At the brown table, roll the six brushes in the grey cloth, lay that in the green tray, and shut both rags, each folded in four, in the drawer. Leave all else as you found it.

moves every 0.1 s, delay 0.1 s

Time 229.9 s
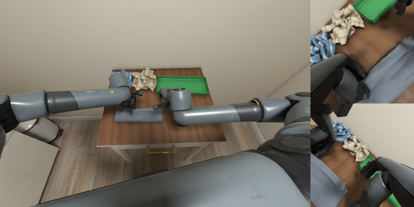C556 R512637343499600504480496598075t517501624i528592625m506592625r483592621e605575296 L467652342496589455493455411025t517474623i525433625m506432624r486432621e401565287 E487556

L500501499506500500500t501491498i500506498m500502499
L500502499505500499500t501485497i499509498m500504499
L500502500503500499500t501486497m500504499r500502500
L499501502502500500500r500502500
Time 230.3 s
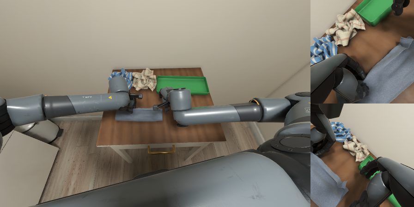C556 R512637343499600504480496598075t517501624i528592625m506592625r483592621e605575297 L467652342497593463493463407014t517468622i525437624m506436624r486438621e399566285 E487556

L499501502t502490497i499507498m500503499r500503500
L499502502501500500500t502490497
L499502502502500500500t501493498i500504499m500503500r500502500
L500499502502500500500i500503499r500502500
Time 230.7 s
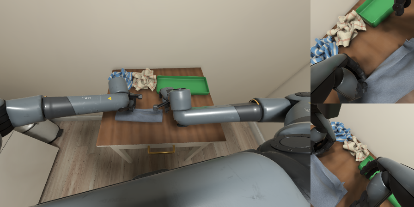C556 R512637343499600504480496598075t517501624i528592625m506592625r483592621e605575296 L467652343497593464493464407002t518459620i524443622m506439623r486441621e398566284 E487556

L500498501502500500500t501496499m500502500
L500499502502500500500i500504499m500502500r500502500
L500500502t501495499
L500500502i500505499r500502500e501496502
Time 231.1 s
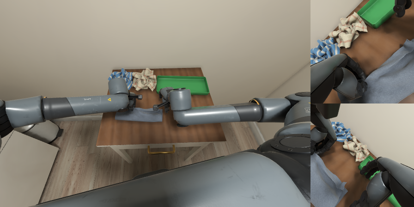C556 R512637343499600504480496598075t517501624i528592625m506592625r483592621e605575296 L467652344497594467493467406000t518458620i524443623m506441623r487443621e398566284 E487556

Lt501494499m500502500
Lt501494498i500506498r500502500
L500499500m500502500
Lt501493497i499507498r500502500
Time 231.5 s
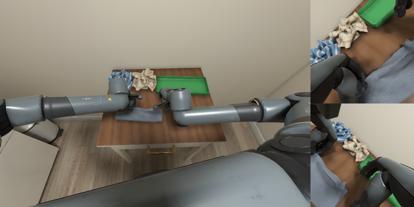C556 R512637343499600504480496598075t517501624i528592625m506592625r483592621e605575296 L467652344497594467493467406000t517458621i524443623m506443623r487445621e398565285 E487556

Lt501494498
Lm500501499
Lt501493498i499507498
Lm500501500
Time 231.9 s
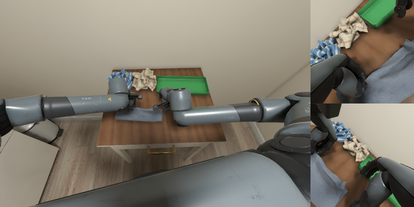C556 R512637343499600504480496598075t517501624i528592625m506592625r483592621e605575296 L467652344497594467493467406000t517458621i524443624m506444623r487447621e398565285 E487556

Lm500501500
Lt501492497i499508497m500502500r500501500
hold
hold
Lr500501500
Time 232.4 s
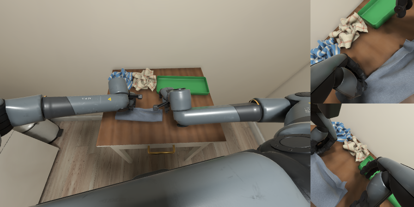C556 R512637343499600504480496598075t517501624i528592625m506592625r483592621e605575296 L467652344497594467493467406000t517458621i524444624m506445623r487447621e398565285 E487556

hold
L500499501499500500500
L500498502498500500500
L500497504497500500500
L499497505495500500500
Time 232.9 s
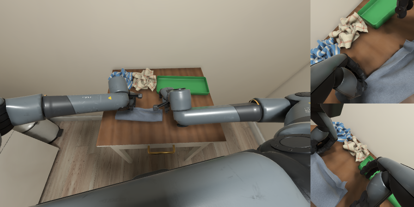C556 R512637343499600504480496598075t517501624i528592625m506592625r483592621e605575296 L467652345497594466493466406000t517458621i524444624m506445623r487448621e399565285 E487556

L499496505494500501500
L499495506495500501500
L499496507495500500500
L499497507494500500500
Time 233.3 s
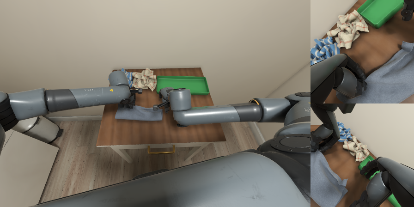C556 R512637343499600504480496598075t517501624i528592625m506592625r483592621e605575296 L466650347496591459493459409000t517458621i524444624m506445623r487448621e401563288 E487556

L499498507493500501500
L499498508493500501500
L499499508494500501500
L499499507494500500500
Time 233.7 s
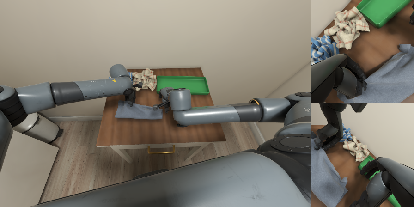C556 R512637343499600504480496598075t517501624i528592625m506592625r483592621e605575296 L466649350495587450494450414000t517458621i524444624m506445623r487448621e406563291 E487556

L498499506494500500500
L499499505496500500500
L500499503497500501500
L500499502
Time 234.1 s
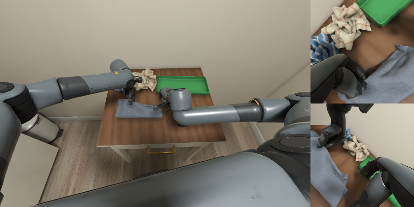C556 R512637343499600504480496598075t517501624i528592625m506592625r483592621e605575296 L465648352495582443494443418000t517458621i524444624m506445623r487448621e410563293 E487556

hold
hold
L499500501499500500500
L498501503
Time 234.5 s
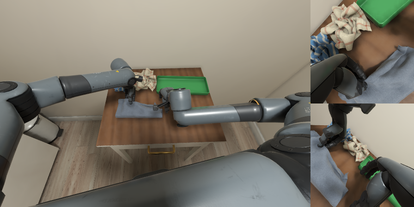C556 R512637343499600504480496598075t517501624i528592625m506592625r483592621e605575296 L465648353495581442494442419000t517458621i524444624m506445623r487448621e412563294 E487556

L498501504498500500500
L498501505497500500500
L497502507497500500500
L497502507497500500500
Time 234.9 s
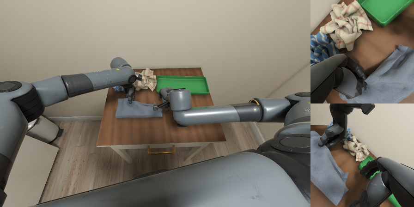C556 R512637343499600504480496598075t517501624i528592625m506592625r483592621e605575296 L465648354495580440494439421000t517458621i524444624m506445623r487448621e414564295 E487556

L497502506497500500500
L498502506497500500500
L498502506497500501500
L498501504
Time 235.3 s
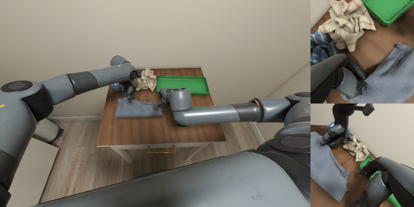C556 R512637343499600504480496598075t517501624i528592625m506592625r483592621e605575296 L463649357495576436494435424000t517458621i524444624m506445623r487448621e419565297 E487556

L499500503499500500500
L498500502
hold
hold
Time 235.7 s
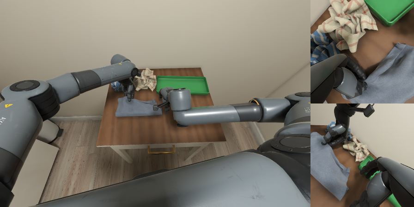C556 R512637343499600504480496598075t517501624i528592625m506592625r483592621e605575296 L463649359494575434495434425000t517458621i524444624m506445623r487448621e422566298 E487556

hold
R495500500500501500500t500501500i500498500m500497500r500498500
R490501499t500503500i500496500m500496500r500496500 L500500500
R483502498500503500500e485512510
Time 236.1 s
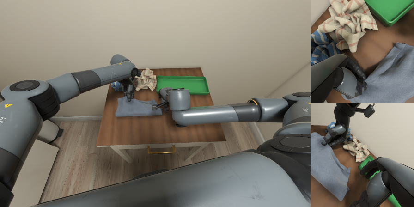C556 R511637343499600504481496598074t517501624i528592625m506592625r483592621e604576297 L463649359494575434495434425000t517458621i524444624m506445623r487448621e421566298 E487556

R477503498500504500500t500503500m500498500e478516513
R474503498501504500500t500499500e474518513
R473503498501505499500t500505500i500496500m500498500
R472502498500505500500t500499500i500500499m500499500
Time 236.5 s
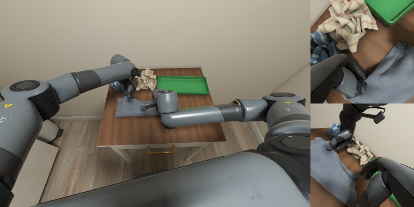C556 R502638342499600504485495599068t517504624i527588625m506588625r484588621e596582301 L463649359494575434495434425000t517458621i524444624m506445623r487448621e421566298 E487556

R472503497500504500500t500505500i500497500m500498500
R473504498500504500500t500500499i500502500m500501500
R474505499500504500500
R475506499500504500500t500499500
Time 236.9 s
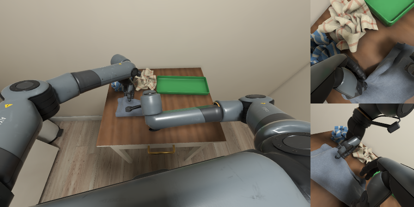C556 R488640341500600505493495600064t517506624i527587625m506587625r484588621e583590306 L463649359494575434495434425000t517458621i524444624m506445623r487448621e421566298 E487556

R476507498501503500500e474508506
R484509499
R493512499
R498511499
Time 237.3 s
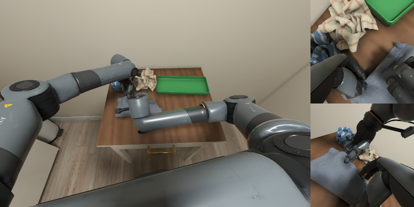C556 R481643341501600505497495600066t517506624i527588625m506588625r484588621e572594308 L463649359494575434495434425000t517458621i524444624m506445623r487448621e422566298 E487556

R500508499
hold
hold
hold
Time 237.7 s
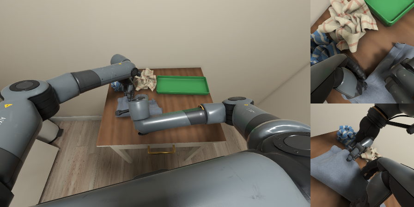C556 R480646341500600506496494600066t517506624i527588625m506588625r484588621e571595307 L463649359494575434495434425000t517458621i524444624m506445623r487448621e421566298 E487556

R500501500
R500502500
R500503500 L500501500
R500504500499501500500 L500502499
R500505500 L500502499
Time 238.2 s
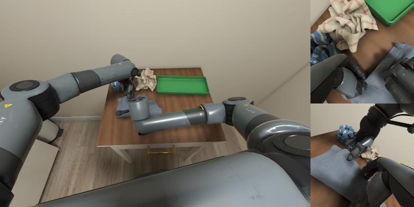C556 R480647341500600506496494600066t517506624i527588625m506588625r484588621e571595307 L463649359494575434495434425000t517458621i524444624m506445623r487448621e422566298 E487556

R500505500 L500501499
R500506500 L501501499
R500506500 L501502499
R500505500 L500502499
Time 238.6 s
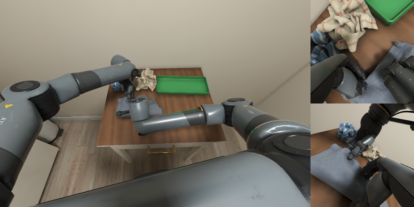C556 R480650341500600505497495600066t517506624i527588625m506588625r484588621e571596306 L463650358494575434495434425000t517458621i524444624m506445623r487448621e421566297 E487556

R500505500 L500502499
R500505500
R500505500 L500501499
R500505500 L500501499
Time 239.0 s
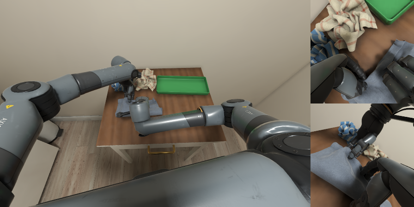C556 R480652341500600505497495600066t517506624i527588625m506588625r484588621e571597306 L463651358494575434495434425000t517458621i524444624m506445623r487448621e421567297 E487556

R500504499
R500502499
R500501500 L500500500
R500501500
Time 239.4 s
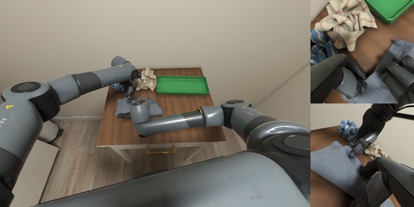C556 R480654341500600505497495600066t517506624i527588625m506588625r484588621e571597305 L463651358494575434495434425000t517458621i524444624m506445623r487448621e421567297 E487556

hold
hold
Rt500502500i500497500m500498500r500498500
R500500501500500501500i500498500m500499500r501494500 Lt501493498
Rt500507500i500496500m500498500r501494500 Li499507498
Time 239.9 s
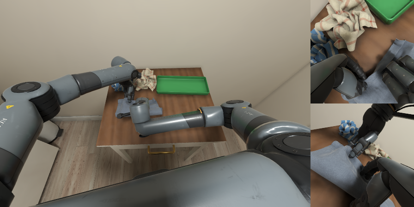C556 R480654341500600505497495600066t517506624i527588625m506588625r484588621e571597305 L463651358494575434495434425000t517458621i524444624m506445623r487448621e421567297 E487556

R500500502t500504500i500495500m500495500r500497500 L501500500t501494498
R500499502499500500500t500504500i500495500r500497500
Rt500503500i499495500m500495500r500495500 L500500500r500501500
R500500501t500504500i500496500m500495500
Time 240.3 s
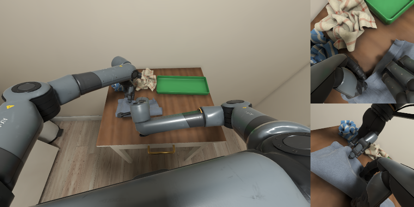C556 R480654341499600504497496600055t517511624i527582625m506583625r484582621e571597305 L463652358494575434495434425000t517458622i524444624m506445623r487448621e422567297 E487556

R500500501i500495500m500495500r500495500 L500500501
R500500502499500500500t500504500m500495500
Rt500504500i500495500m500495500r500495500 L500500501
R500500501i500495500m500495500 Lt501494498
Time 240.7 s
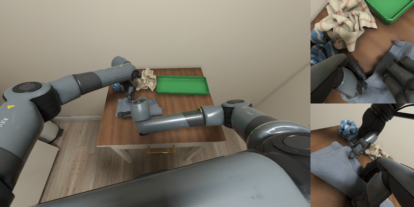C556 R480654342499600503497497600047t517514624i526577625m506578625r485576621e571597305 L463652358494575434495434425000t517458622i524444624m506445623r487449621e422567297 E487556

R500500501t500508500m500494500r500495500 L500500501
R500500501499500500500t500505500i500495500m500495500
R500500501t500505500 L500499502
Rt500506500
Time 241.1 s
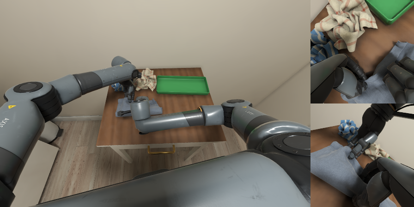C556 R480654342499600503497497600039t517517624i526573625m506573625r485571621e571597306 L463652359494575434495434425000t517458622i524444624m506445623r487449621e422567298 E487556

Rt500506499m500498499r500495500
R500501500t501510498i500494499m500495499r501494500
Rt501513497i499492498m500494498
Rm500495499r500496499
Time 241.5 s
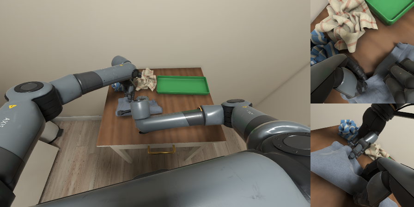C556 R480654343499600502497498600032t517522624i526571625m506570625r486568621e571597306 L463651359494575434495434425000t517458622i524444624m506445623r487449621e423567298 E487556

L500500501
hold
Ri500494499 L500500501
Rt500510498 L499500501
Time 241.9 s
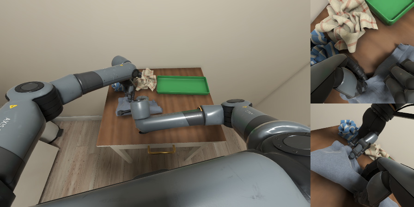C556 R480654343499600502497498600026t517525623i525568624m506567624r486565621e571597306 L463652359494575434495434425000t517458622i524444624m506445623r487449621e423567298 E487556

Rr500497500
Rm500497499
hold
Ri499494499
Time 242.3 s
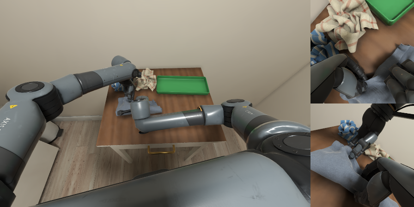C556 R480653343499600502497498600025t517526623i525568624m506567624r486565621e571597306 L463652359494575434495434425000t517458622i524444624m506445623r487449621e423567298 E487556

Rm500497500 Lt501495498m500501500
Lt501499500i500503499m500498501r500496500
Rt501510498 L500499500t500506501i500497500m500494501r499492500
Ri499493499m500496499r500497499 Lt500511502i501493500m500492501r499492499
Lt500511501i501493500r499491500
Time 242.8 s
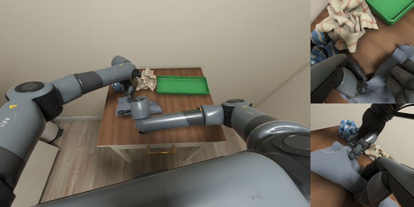C556 R480653343499600502497498600025t517525623i525567624m506566624r486564622e571597306 L463651359494575434495434425003t517462622i524443624m506441624r487444621e423567298 E487556

Rt501511498 Lt500506501
hold
Rr500497500
Rt500510498 Lt500503500i500497500m500497500r500497500
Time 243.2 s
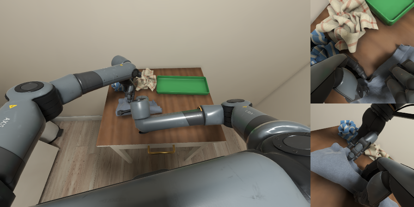C556 R480653343499600502497498600024t517525623i525567625m506565624r486563621e571597306 L463651359494575434495434425016t517470624i525437624m506437625r486437621e423567298 E487556

Rt500509499i500495499 L499499501t500505500i500495500m500495500r500495500
Rt500508499m500498500 L499498502t500503500i500498500m500497500r500498500
Ri500496499 Lt500504500i500496500m500496500r500496500
Rt501508499 L500500501499500500500t500503500m500497500
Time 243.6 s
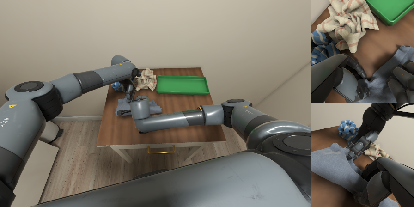C556 R480653343499600502497498600025t517524624i525566624m506565624r486563622e571597306 L463651360494575434495434425024t517473624i525433624m506433625r486433621e423567298 E487556

Rt501506499i500498500
Rt500505499i500499500m500499500r500498499
Rt500504499
L500499501t500503500i500497500m500497500r500497500
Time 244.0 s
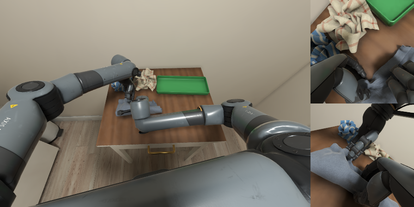C556 R480653343499600502497498600025t517524624i525566625m506565624r486562622e571597306 L463651360494574433495433426029t517476624i526430624m506430625r485430621e424567298 E487556

Ri500499500r500498500 L500496502502501500500e497494501
Rt500504500 L499491504504501500500t500503500
L498485506506501499500
L497481508507502499500
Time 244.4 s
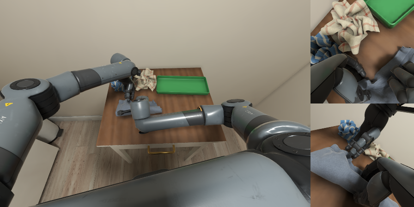C556 R480653343499600502497498600026t517523624i525566625m506565624r486562622e571597306 L462648361494577437494436423035t516479624i526427624m506427625r485427621e422565298 E487556

Rr500498499 L495481508510504499500
L494482507512504498500
Rt500504499 L494484505513504497500
L493485504514505496500
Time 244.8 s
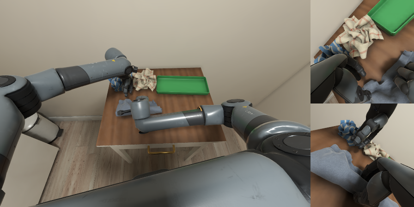C556 R480653343499600502497498600026t517523624i525566625m506565624r486562621e571597306 L460640365493586450488450414035t516479624i526427624m506427625r485427621e413560296 E487556

Rt500503499 L493486504514505497500
L493487503514505497500e476492485
L493487503514505497500e477492484
L493487503514504497500
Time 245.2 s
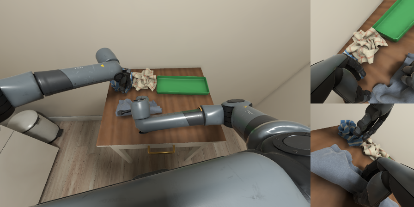C556 R480654343499600502497498600026t517523624i525566625m506565624r486562621e571597306 L457635367494595470479470407035t516479624i526427624m506427625r485427621e402557290 E487556

Rt500504500 L493487504515504496500
Rt500505500 L493488503514505496500
L493489503512504497500
Rt500504499 L495492502509503498500
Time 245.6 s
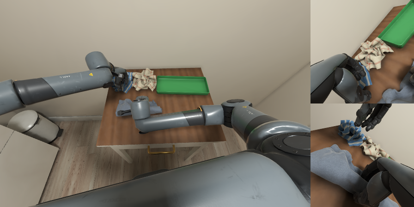C556 R480654343499600502497498600026t517523624i525566625m506565624r486562621e571597306 L455629369498600492471492405035t516479624i526427624m506427625r485427621e393556282 E487556

L497495502506502499500
L498497501503501499500
hold
L500500500501500500500
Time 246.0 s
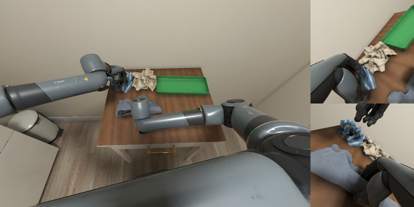C556 R480654343499600502497498600026t517523624i525566625m506565624r486562621e571597306 L453627370500600500469500405035t516479624i526427624m506427625r485427621e390557278 E487556

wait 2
Rt500505500i500498500m500498500
Rt501509498i500496499
Rt501511498i500495499m500497499
hold
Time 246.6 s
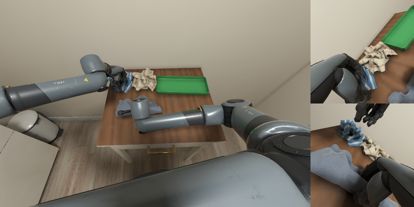C556 R480654343499600502497498600025t517523624i525566625m506565625r486562621e571597306 L453627370500600501469501405035t516479624i526427624m506427625r485427621e390557278 E487556

hold
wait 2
R500500500
R500499500
R500496500499500499500e500496504
